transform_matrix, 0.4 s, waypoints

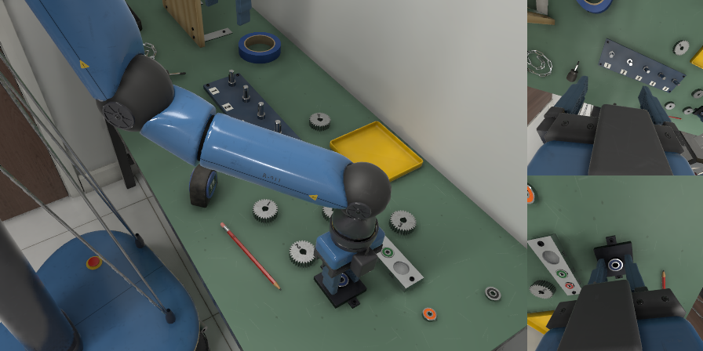R 306 -564 24, 0 0 -100, -98 20 0, 34. L 503 -42 224, 0 0 -100, 0 -100 0, 94. Base. Camera -69 -784 730, 45 50 -74, 74 -67 0
right matrix: -0.202 -0.979 0.000 0.306 -0.979 0.202 0.002 -0.564 -0.002 0.001 -1.000 0.024; gripper: 0.034
left matrix: 1.000 0.000 0.000 0.503 0.000 -1.000 0.000 -0.042 0.000 0.000 -1.000 0.224; gripper: 0.094
base: 0.000 0.000 0.000

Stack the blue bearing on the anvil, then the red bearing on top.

right matrix: -0.202 -0.979 0.000 0.308 -0.979 0.202 0.002 -0.564 -0.002 0.001 -1.000 0.036
